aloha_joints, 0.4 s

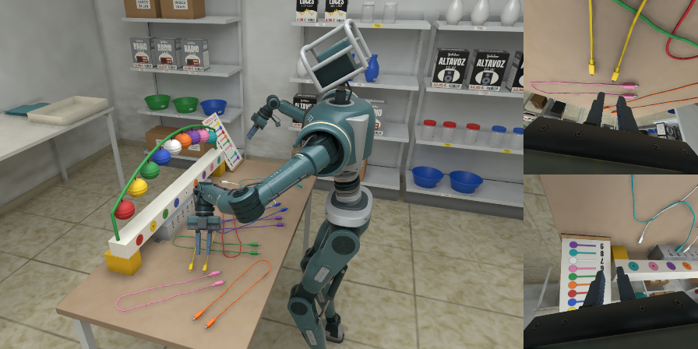R joints 20 51 -4 111 60 -84 -1, 500 -342 204, 52 22 -82, -38 92 0, 22. L joints 63 58 -86 99 55 -104 150, 400 418 75, -16 55 -82, -96 -29 -1, 23. Torso joints 462. Base. Camera -105 1307 890, 28 -84 -46, -95 -31 -1
[1.103, 1.020, -1.508, 1.728, 0.959, -1.810, 2.620, 0.21, 0.350, 0.898, -0.076, 1.938, 1.049, -1.466, -0.010, 0.20, 0.462, 0.000, 0.000, 0.000]

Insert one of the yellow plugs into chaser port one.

[1.077, 1.009, -1.514, 1.704, 0.941, -1.781, 2.624, 0.21, 0.353, 0.897, -0.080, 1.938, 1.044, -1.468, -0.006, 0.20, 0.461, 0.000, 0.000, 0.000]
